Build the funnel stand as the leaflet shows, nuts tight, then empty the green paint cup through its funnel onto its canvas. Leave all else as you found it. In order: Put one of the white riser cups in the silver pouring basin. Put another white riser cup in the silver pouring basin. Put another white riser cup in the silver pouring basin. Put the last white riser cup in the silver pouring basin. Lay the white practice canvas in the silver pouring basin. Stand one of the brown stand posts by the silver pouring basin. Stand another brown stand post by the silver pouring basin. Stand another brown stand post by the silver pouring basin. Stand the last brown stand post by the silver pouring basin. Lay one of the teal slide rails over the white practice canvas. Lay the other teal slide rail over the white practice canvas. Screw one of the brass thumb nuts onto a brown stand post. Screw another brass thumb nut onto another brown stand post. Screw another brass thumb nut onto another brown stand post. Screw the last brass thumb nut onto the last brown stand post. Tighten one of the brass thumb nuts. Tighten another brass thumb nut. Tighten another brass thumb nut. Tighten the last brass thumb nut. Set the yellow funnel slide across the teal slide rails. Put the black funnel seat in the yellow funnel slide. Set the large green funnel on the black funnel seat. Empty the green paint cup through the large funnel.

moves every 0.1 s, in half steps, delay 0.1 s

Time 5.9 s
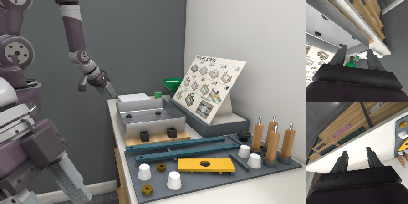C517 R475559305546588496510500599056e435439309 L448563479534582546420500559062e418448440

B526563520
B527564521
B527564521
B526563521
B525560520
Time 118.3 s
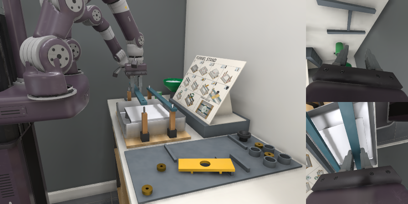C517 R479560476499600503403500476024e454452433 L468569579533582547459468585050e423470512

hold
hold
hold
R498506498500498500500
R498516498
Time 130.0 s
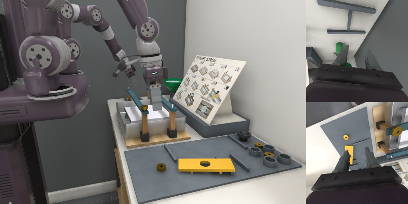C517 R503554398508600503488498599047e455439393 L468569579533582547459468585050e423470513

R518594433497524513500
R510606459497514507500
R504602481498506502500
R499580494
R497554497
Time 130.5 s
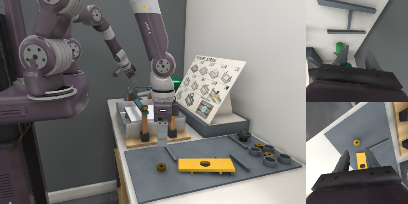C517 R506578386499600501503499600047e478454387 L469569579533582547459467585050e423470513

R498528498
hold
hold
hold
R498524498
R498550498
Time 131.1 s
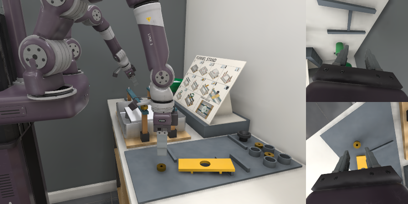C517 R506583386499600500503500600047e482460387 L468569579533582547459467585050e423470513

R498560500
R498558500
R498550498
R498540498
R498522498
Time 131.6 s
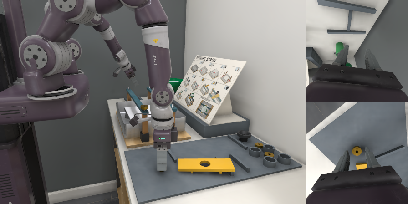C517 R506598386499600500503500600047e490472387 L469569579533582547459467585050e423470513

R498508500
hold
hold
R498498498500500500460
R498498498500500500460
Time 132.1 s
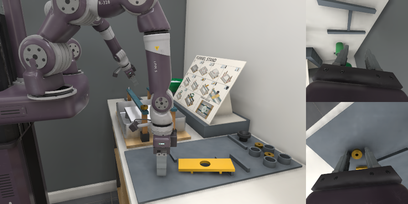C517 R506601386499600500503500600047e492475387 L468569579533582547459467585050e423470513

R500498498500500500460
R500498498500500500490
R498494498500500500490
R498470500500500500490
R498446500
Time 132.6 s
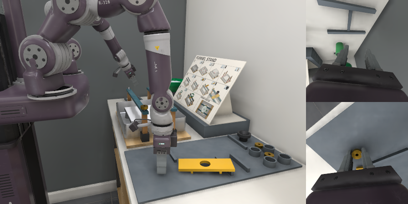C517 R506601386499600500503500600029e491474387 L468569579533582547459467585050e423470513

R498440498
R498448498
R498468498
R500488500
hold
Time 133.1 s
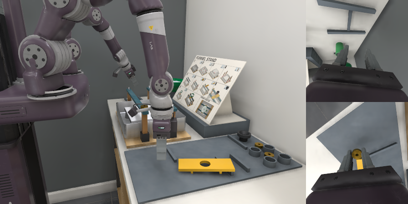C517 R506588386499600500503500600029e485464387 L468569579533582547459467585050e423470513

hold
R499476504500498500500
R501452514500494500500
R507440541500486500500
R515438568500476500500
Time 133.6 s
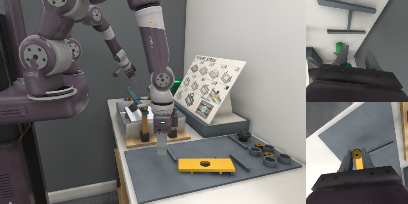C517 R506584388499600500501500600029e482460388 L469569579533582547459467585050e423470513

R521440590500470500500
R524444603502468500500
R523446608502468500500
R523446606502468502500
R523446606502470502500
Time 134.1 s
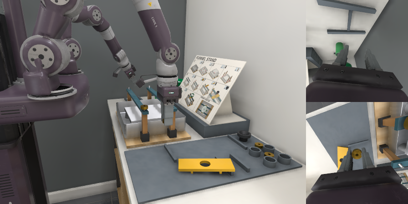C517 R512569411500600499476501597029e475452402 L469569579533582547459467585050e423470513

R525448605502472500500
R524450601502476500500
R520456592502480500500
R513478563502486500500
R507500531502492500500
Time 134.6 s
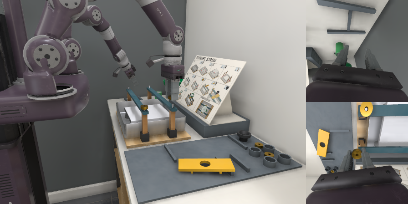C517 R518556437500600499454501589029e472451413 L468569579533582547459467585050e423470512

R504506509
hold
R500498498
hold
R498500498
R500516498
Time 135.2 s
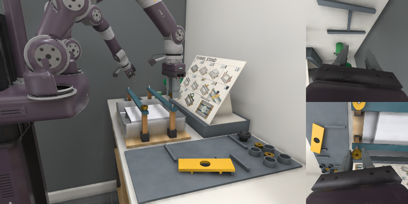C517 R520556442500600500451500587029e473453416 L468569579533582547459468585050e423470512

R499530496
R499530496
R497524497500500500500
R497518497
R498514498
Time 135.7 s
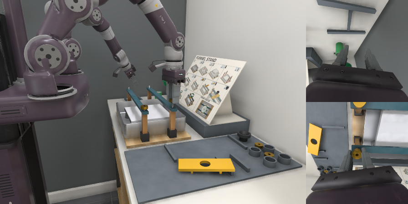C517 R520562442499600499451500587029e476456417 L468569579533582547459468585050e423470512

R500508498
hold
hold
hold
R498502498
R498508498500500500515
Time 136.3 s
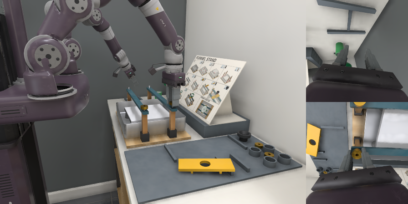C517 R520564442500600499451500587029e477457417 L468569579533582547459468585050e423470512

hold
hold
hold
R499494496
R503478495502500498500
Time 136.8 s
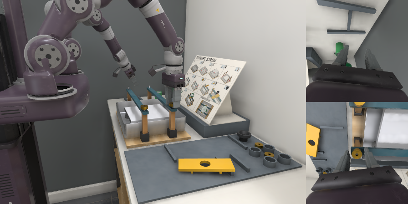C517 R519566442499600499451500587044e477458418 L468569579533582547459468585050e423470512

R511462496505502495500
R529464492508508488500
R547474488509512484500
R554488486510512481500
R558496485512512479500
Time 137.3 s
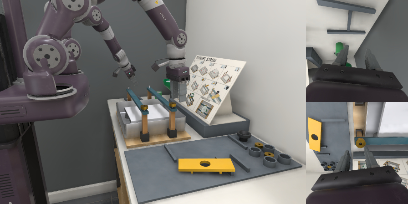C517 R527559440509600505456500590044e475454414 L468569579533582547459468585050e423470512

R559500487511512477500
R557500488511512475500
R557500488513510473500
R558500485514510468460
R560498485517510464460
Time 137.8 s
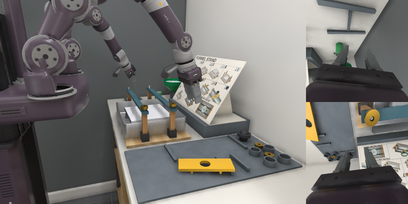C517 R543559437531594513465498594044e478456411 L468569579533582547459468585050e423470512

R561496487518510459466
R561494487517510455500
R560494485519510455500
R556494476517510457500
R552496464513512465500
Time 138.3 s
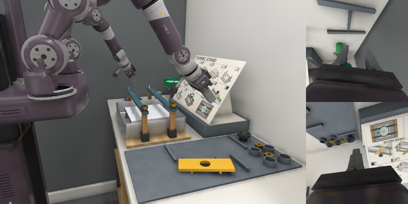C517 R559558434564574522473495596000e481460408 L468569579533582547459468585050e423470512

R531498444501520485500
R507504429489526506500
R496506433484526520500
R495508446485522526500
R508512461489516523500
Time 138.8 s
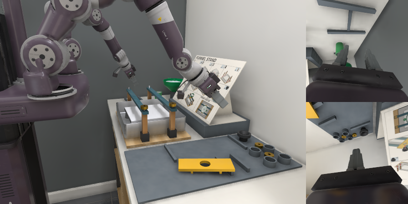C517 R565559419568573505492501600000e484462405 L468569579533582547459468585050e423470512

R535522480493510516500
R556526496496506509500
R579526507499504496500
R600526517504502479500
R611526519507500466500
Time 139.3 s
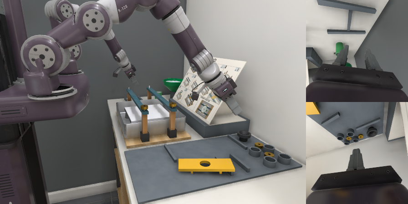C517 R579565416563578497499505600000e493468406 L469569579533582547459467585050e423470512

R611524521507500458500
R592518521507500466500
R565512519504498481500
R537504510502498491500
hold
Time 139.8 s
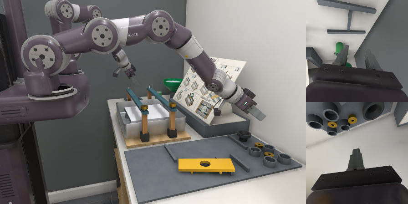C517 R602572420580561500500501600000e503491408 L469569579533582547459467585050e423470512

hold
hold
hold
hold
L500504498
R498496498e498504500 L498512498e502514500
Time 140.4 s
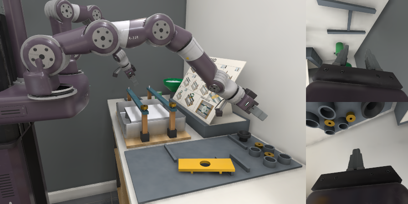C517 R603572421580560500499500600000e503493408 L468569579533582547459468585050e423470512

Re496506499 L498520498e502524500
Re496508499 L498526498e502530500
Re496508499 L500530498e502534500
Re496510499 L498536498e502538500
Re494510499 L498536498e502540500
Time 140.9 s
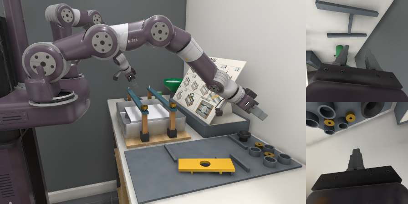C517 R603571421580560500499500600000e502495408 L469575579533582547459467585050e423477512

Re494510499 L498534498e502536500
Re494512499 L498530498e502532500
Re494514499 L498526498e502528500
R495500497e494512499 L500516498e502520500
Re496508499 L500508498e502510500
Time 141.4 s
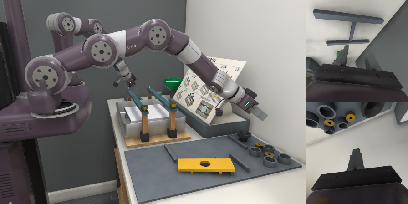C517 R603571421580560500499500600000e500497407 L468585579533582547459467585050e423486512

hold
hold
hold
R508524498
R516548499
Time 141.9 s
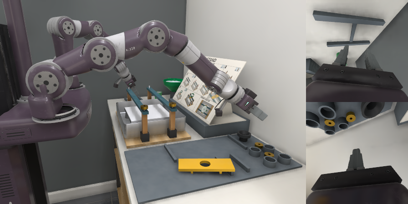C517 R603571421580560500499500600000e500498407 L468586579533582547459467585050e423487512

R524570497
R528576496500502500500
R528576496
R524568497500502498500
R514552497
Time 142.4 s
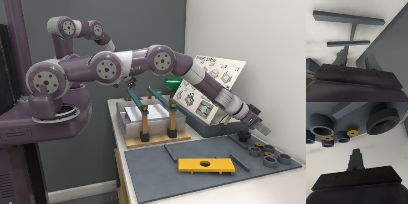C517 R609589421580561499500501600000e505517408 L469586579533582547459467585050e423487512

R503536497
R491520498
R481512498
R475506497
R469504498
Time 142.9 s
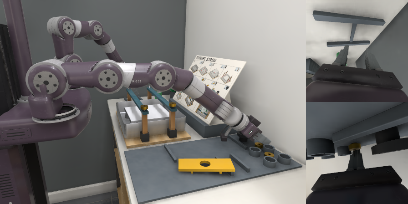C517 R610598420580560499501501600000e505527408 L468586579533582547459467585050e423487512

R469500498
R469498498
R471498498
R473500498
R481500498
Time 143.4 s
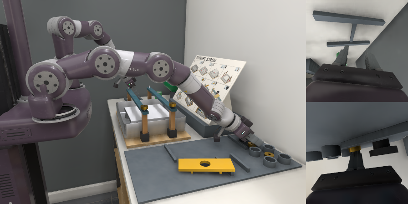C517 R603598420581559499501501600000e503520408 L468586579533582547459467585050e423487512

R491496498
R500480498
R498464498500500502535
R481462498499498504500
R460470496500496508500
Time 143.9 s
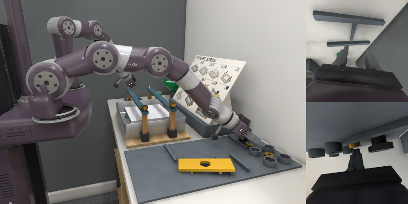C517 R601595420580560499501501600000e502515408 L469586579533582547459467585050e423487512

R448478497500494510500
R446480495500494510500
R454484496500496510500
R463488498500496508500
R477494499
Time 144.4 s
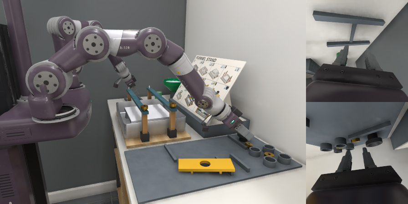C517 R589588420575566502496501600035e497502407 L468586579533582547459468585050e423487512

R491498498500500502500
R497500497
hold
hold
hold
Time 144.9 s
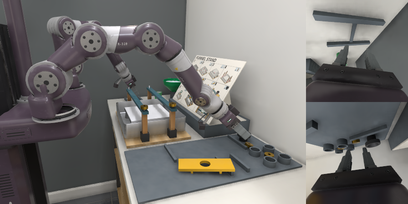C517 R587588420574568503495501600035e496499407 L468586579533582547459467585050e423487512

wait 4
R510512500499498506500
R520526500499498513500e527528500
R522530499499498515500e522536499
R518522500500498510500
R514518499500498508500
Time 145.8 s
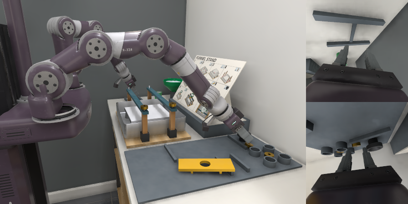C517 R590593420568573503495501600035e500504407 L469586579533582547459467585050e423487512

R513518495498498509500
R515520495498498511500
R516518499500498510500
R509514502502496508500
R502504502
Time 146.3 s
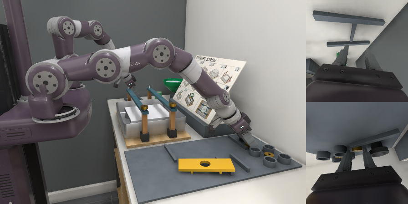C517 R594599420561579503493501600035e504511406 L468586579533582547459468585050e423487512

hold
hold
hold
R498498500500500500465
hold
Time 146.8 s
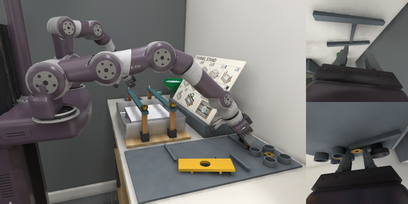C517 R595599420560580504492501600035e504512406 L468586579533582547459467585050e423487512

hold
R498498498
hold
R498484498
R498466498
R498446498
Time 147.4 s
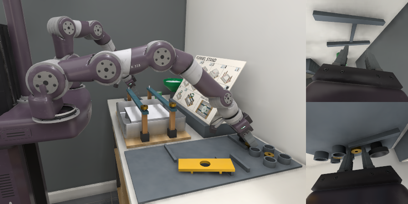C517 R595598420560580504492501600029e504512406 L469586579533582547459467585050e423487512

R496438499
R498442498
R498458498
R498476498
hold
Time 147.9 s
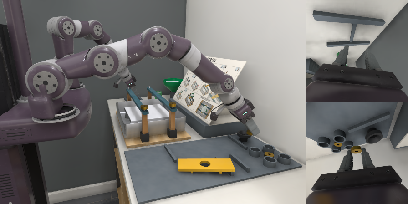C517 R595585420560580505492501600029e502502405 L468586579533582547459467585050e423487512

hold
R483480496498502498500
R464458495496504499500
R441438500496500499500
R422432509498496500500
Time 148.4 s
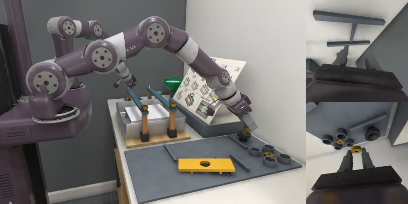C517 R590579420561579502493503600029e499495406 L469586579533582547459467585050e423487512

R409434522500492502500
R402444538500488502500
R399458554498484502500
R398470567498482502500
R400482577500478502500
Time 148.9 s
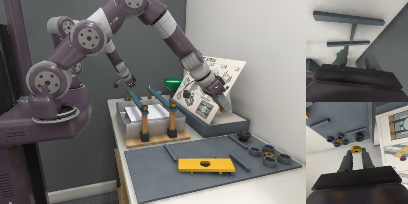C517 R567564429560579507483504598029e484473408 L468586579533582547459467585050e423487512

R403490582500476500500
R405496584500474500500e451478527
R407494581502474498500e454480522
R418492575506476490500
R428494567511478485500
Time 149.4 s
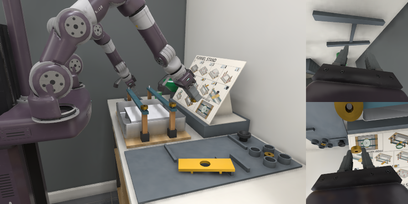C517 R544561451559578520462505593029e469465414 L468586579533582547459468585050e423487512

R430492564511476485500e444516498
R419490573510470490500
R415490582510466498500
R418490577507466505500
R421490572504466507500
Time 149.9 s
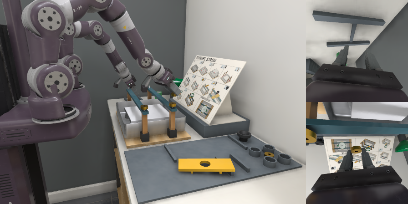C517 R524559471558570542441501581029e455468414 L468586579533582547459468585050e423487513

R419492571496468511500
R411494572485470517500
R405492580483470516500
R404490584488470509500
R402490585495470503500
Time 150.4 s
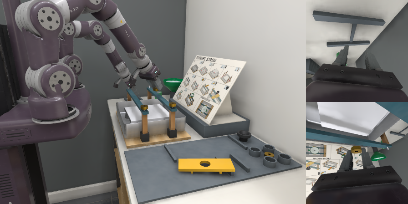C517 R503558490537579549421499562029e449468417 L468586579533582547459467585050e423487512

R402488585498470500500
R402488585500472500500
R404488584500472500500
R405490580500472500500
R410490577502474500500
